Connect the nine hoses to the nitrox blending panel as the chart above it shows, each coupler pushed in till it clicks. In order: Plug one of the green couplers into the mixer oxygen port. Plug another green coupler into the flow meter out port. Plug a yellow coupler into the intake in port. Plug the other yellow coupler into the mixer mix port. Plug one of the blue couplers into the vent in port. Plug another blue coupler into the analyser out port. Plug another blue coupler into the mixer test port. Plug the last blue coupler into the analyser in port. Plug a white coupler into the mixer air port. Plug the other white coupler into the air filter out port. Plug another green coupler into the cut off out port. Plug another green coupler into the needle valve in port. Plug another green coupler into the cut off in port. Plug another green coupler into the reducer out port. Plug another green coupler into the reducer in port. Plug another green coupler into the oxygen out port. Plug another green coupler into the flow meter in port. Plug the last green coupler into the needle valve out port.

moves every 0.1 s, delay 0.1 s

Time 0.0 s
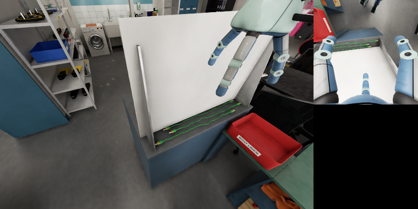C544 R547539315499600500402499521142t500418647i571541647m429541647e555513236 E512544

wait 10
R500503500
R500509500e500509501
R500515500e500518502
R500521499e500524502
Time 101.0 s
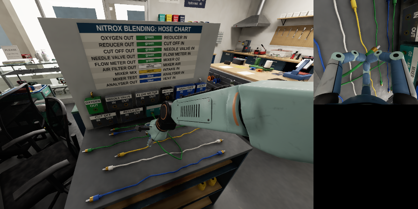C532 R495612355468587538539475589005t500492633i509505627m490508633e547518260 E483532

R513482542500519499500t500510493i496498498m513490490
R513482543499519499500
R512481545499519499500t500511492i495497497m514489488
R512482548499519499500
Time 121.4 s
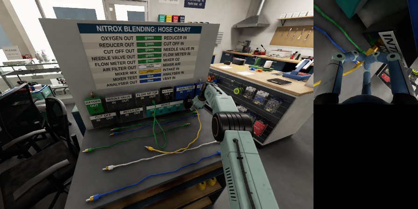C532 R575628444492587549578475558001t500492634i504504627m493508635e564572328 E483532

hold
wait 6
R498500504500500500500t500519484i489492489m522484476
R500500501t500505493i499498497m509492488
R501500500t500489498i513506503m492501496
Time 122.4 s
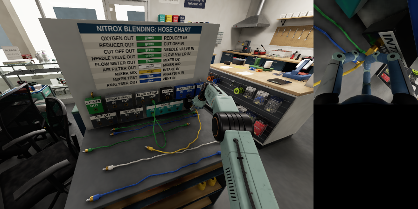C532 R575628443492587549578475558001t500492634i505504628m493508635e564570327 E483532

R501500499t500484498i517509505m485505498
R501499496t500482500i518510506m483506500
R501499496t500490501i516509506m490504502
R501499495t500497501i512507503
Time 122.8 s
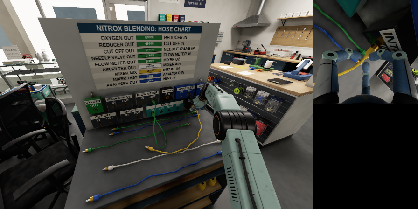C532 R575628442491587549578475558028t500477632i517510631m481512632e564569326 E483532

R502497494i504502501
R503492492t500501500i501501500m501500500
R504489490i497498500
R504484488i496498500
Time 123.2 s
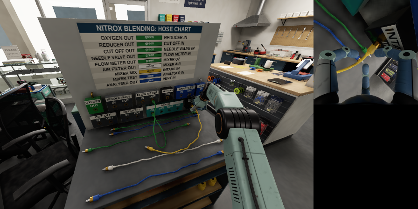C532 R576626439492587549578475558039t500474633i526515633m477513633e564562322 E483532

R504480486i497498499
R503478487i498499499
R502479487
R499476482500498500500
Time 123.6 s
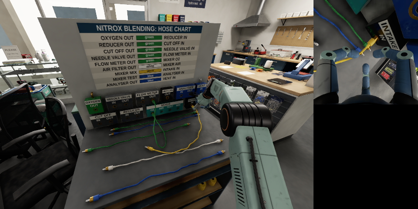C532 R578618434492587549578475558036t500474633i523513633m478513633e563556319 E483532

R493475474500496500500
R482482467500494500500
R472495464499491500500
R466503463499488500500
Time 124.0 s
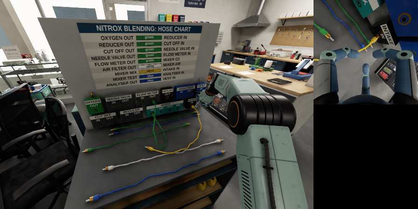C532 R572609421488586549573474563036t500474633i523513633m478513633e559540305 E483532

R466507464500486500500
R466508464500485501500
R465508464499484501500
R465508464500483501500
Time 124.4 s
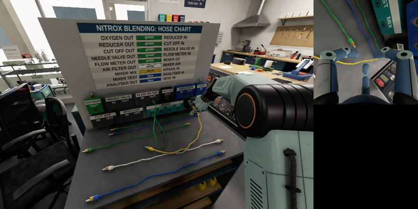C532 R557612405479586546559474576036t500474633i523513633m478513633e554531294 E483532

R465508464500483501500
R465508464500482501500
R465508465499482501500
R465508464499482501500
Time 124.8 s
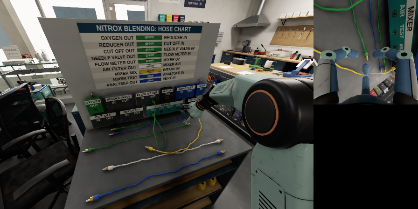C532 R544615391469586541541473587036t500474633i523513633m478513633e551527287 E483532

R465508465500483501500
R465508464500483501500
R465509464499483501500
R465508464499485501500
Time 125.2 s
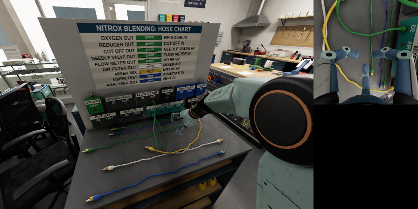C532 R528618375459585532518473595036t500474633i523513633m478513633e548524279 E483532

R465509465500486500500
R464512468500488500500
R465516473499490501500
R471521484499493501500
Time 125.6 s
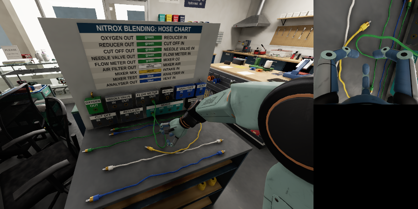C532 R513623360453585523498473596036t500474633i523513633m478513633e546521273 E483532

R478524495500496501500
R485521501
R491514503
R496507502
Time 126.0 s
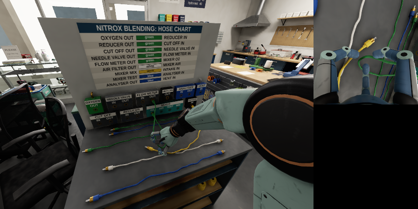C532 R502633356451585519491473596036t500474633i523513633m478513633e543524279 E483532

hold
R500500500
hold
R499500500
R495502499498501497500
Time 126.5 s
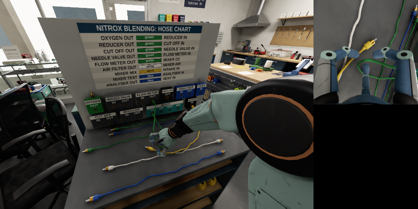C532 R501634356451585519491473596036t500474633i523513633m478513633e543524279 E483532

R490504499497502495500
R488507500497502493500
R489510500497503493500
R491513501498502495500
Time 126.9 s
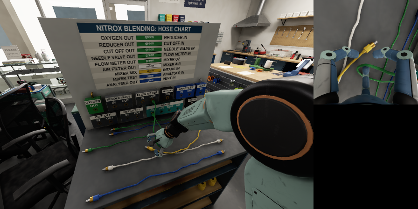C532 R498636356458589517492478597036t500474633i523513633m478513633e541525281 E483532

R493515500499501497500
R496514500
R498511500
hold
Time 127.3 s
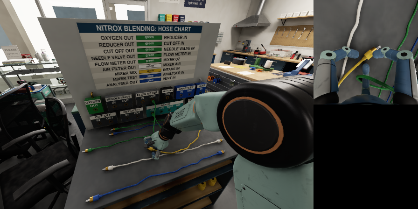C532 R495642356462591516493479598036t500474633i523513633m478513633e539527284 E483532

R500504501
hold
hold
hold
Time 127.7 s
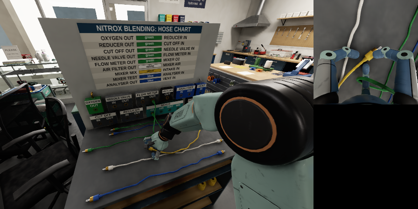C532 R495642356462591516493480598036t500475632i523513632m478513633e539527285 E483532

R500499500499500503500i499500501
R500495500497500505500t500499501
R500496501497501506500
R500499501497501506500
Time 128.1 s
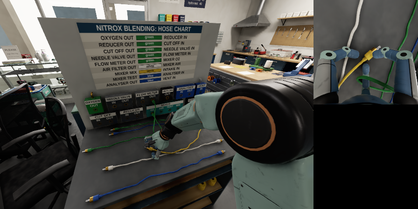C532 R495641356457589513495483598036t500474633i522513633m478513633e540527285 E483532

R501502501498500505500
R500504501499500503500
R500503500499500502500
hold
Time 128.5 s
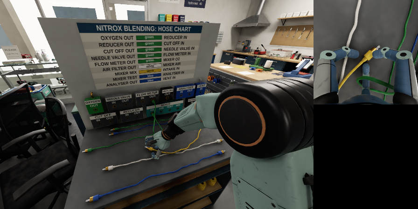C532 R495642356452587511496485599035t500474633i522513633m479513632e540528287 E483532

Rm499499500
hold
Rt500505500i495497500m503497501
R500502500
R500503499t500505499i495497499m504497500
Rt500504500i495497500m504497500
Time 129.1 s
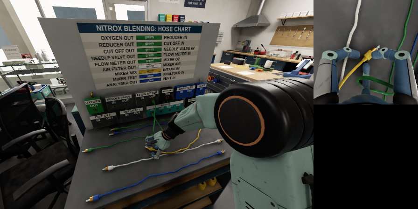C532 R495642356452587511496485599028t500478633i519511633m481512633e540528287 E483532

Rt500503500i495497500m504497500
Rt500503500m504497500
R500503500t500504500i495497500m504497500
Rt500504500m504497500
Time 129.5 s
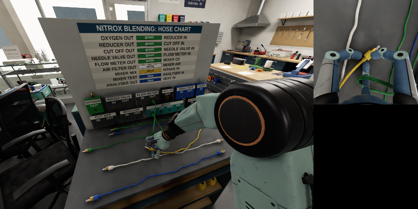C532 R495642356452587511496485599022t500482633i518511633m485509633e540528287 E483532

Rt500504500m505497500
Rt500504500i499500500m500500499
Rt500504500i498500499m500500499
Rt500505500
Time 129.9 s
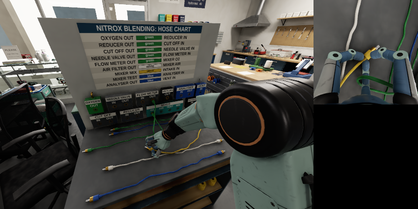C532 R495642356451587511496485599016t500488633i519510633m488507633e540529288 E483532

Rt500505500i499500500
Rt500503498i494497497m505497497
Rt500503497m506496497
Rt500503497i493496497m506495496
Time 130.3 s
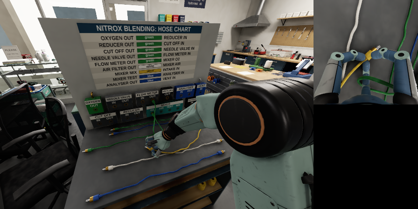C532 R495642356452587511496485599014t500490633i518511632m488508633e540529288 E483532

Rt500504497i494496498m506495496
Ri494496498m507495495
hold
R500499500t500506496i494497498m508494494
R504489499
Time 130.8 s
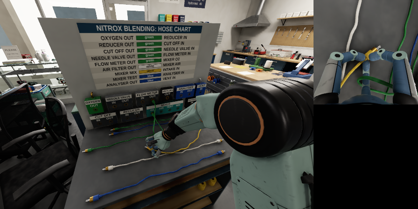C532 R495642356452587511496485599011t500490633i514508629m489507633e540529288 E483532

R510477498t500507495i494497498m510493493
R515465498500502500500t500508495i495497498m510493492
R519459501500505500500t500508495i496497499m510492492
R523456508501508499500t500509494i497498499m511491491
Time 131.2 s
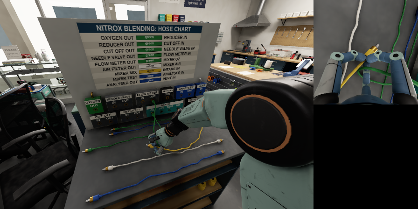C532 R499633355452587511497485599004t500491632i508505627m491508632e542525281 E483532

R526457515501511498500t500510494i497498499m512490491
R529461521501513498500t500510493i496497498m513490490
R533467525501515499500t500511492i495497497m514489488
R539475526501516499500t500512491i494496496m514488487
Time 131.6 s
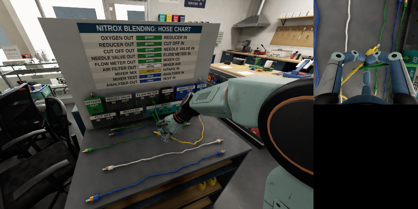C532 R512613363456587521515484598002t500492633i506504627m492508633e546521271 E483532

R544484525501517498500m515488487
R547492523501518497500t500513491i493495495m516487486
R548499523501519497500
R546506527501519498500t500514490i492494494m517486484
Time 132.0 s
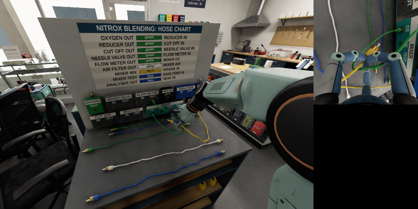C532 R531607374465588532538482591002t500492633i506504628m492509633e548521273 E483532

R541513532501519498500t500515489i491494493m518485483
R533520537501518497500t500516488i490493492m518485482
R525525540501518497500t500516487i489493491m519484481
R518528543501517497500t500517486i488493490m519484479
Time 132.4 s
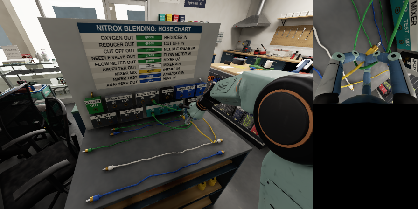C532 R546612386476588540558480579001t500493634i506504628m493509634e550525281 E483532

R511529545501515498500m520484479
R505528548501514498500t500518486i487492489m520483478
R501524547501512499500t500519485i486492488m520483477
R496518542501508499500t500519484m520482476
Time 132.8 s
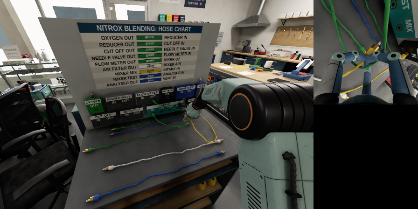C532 R552624409489589544575478563001t500492634i507503628m495509634e551538303 E483532

R494512534500505500500t500520483i484493487m521482475
R494508525i483493486m521482474
R497507517t500521482
R500505509
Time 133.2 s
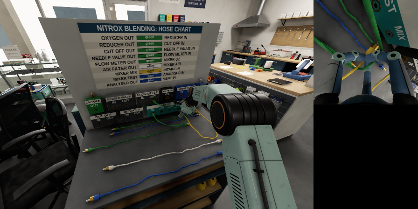C532 R549628421492589545578477559001t500492634i507502628m495509634e550545310 E483532

R502504503500501500500
R502503501
hold
R502503502500500501500m521481473
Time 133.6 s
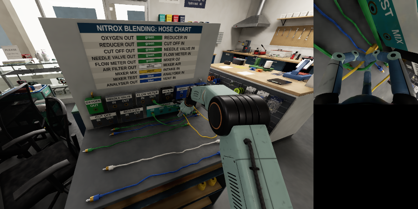C532 R548628423493589546578476558001t500492634i507502628m495509634e550546312 E483532

R501502503502500501500
R500501504504501501500
R500500505504501501500
R500501506504500502500
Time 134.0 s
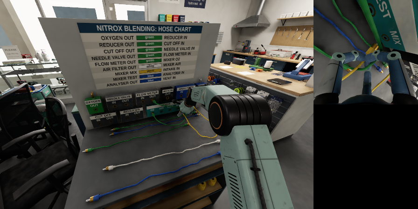C532 R548628424492586550578474557001t500492634i507502628m495509634e550545311 E483532

R500502506505500502500
R499503506505500502500
R499502506504500502500
R499503506
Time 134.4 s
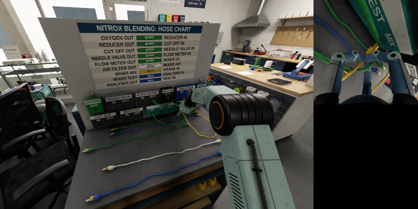C532 R547628427490582557578471556001t500492634i507502628m495509634e550545310 E483532

R499502506
R499502506
R499502506
R499502508i483492486
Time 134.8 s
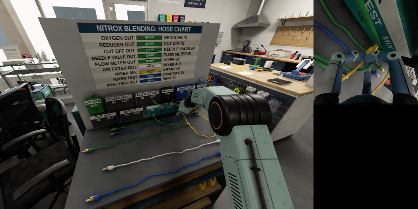C532 R546628428490581557578471556001t500492634i507502628m495509634e550546312 E483532

R498502510
R497502512500501500500
R500502502500500500500
hold
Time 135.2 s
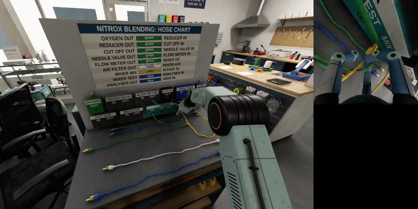C532 R546627429490581558578470555001t500492634i507501627m495509634e549546312 E483532

Ri483493486
hold
hold
hold
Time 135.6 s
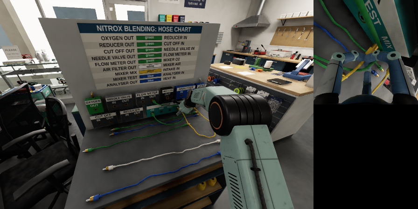C532 R547627428490581558578470556001t500492634i507502628m496509634e550546311 E483532

R499503503
R500503499499501501500
R501503495
R502503492
